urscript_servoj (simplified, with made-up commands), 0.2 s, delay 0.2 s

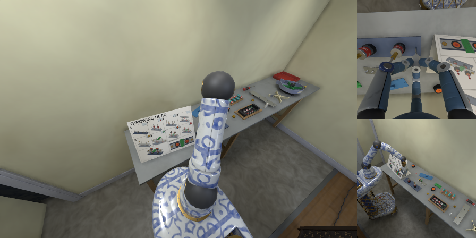R joints 39 33 -3 104 3 43 -101, 406 -305 142, 1 0 -100, 54 84 1, 13, tips 0 -15 146, 12 6 146, -12 7 146. Torso joints 580. Base. Camera 10 113 804, 59 -32 -74, -48 -88 0
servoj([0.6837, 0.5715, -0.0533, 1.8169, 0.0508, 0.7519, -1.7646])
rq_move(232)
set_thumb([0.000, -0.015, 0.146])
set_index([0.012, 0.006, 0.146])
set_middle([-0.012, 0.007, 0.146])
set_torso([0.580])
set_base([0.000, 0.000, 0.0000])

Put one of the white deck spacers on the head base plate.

servoj([0.6743, 0.5947, -0.0583, 1.8140, 0.0416, 0.7384, -1.7525])
rq_move(254)
set_thumb([0.000, -0.007, 0.142])
set_index([0.003, 0.000, 0.141])
set_middle([-0.002, 0.001, 0.140])
set_base([0.000, 0.000, -0.0001])
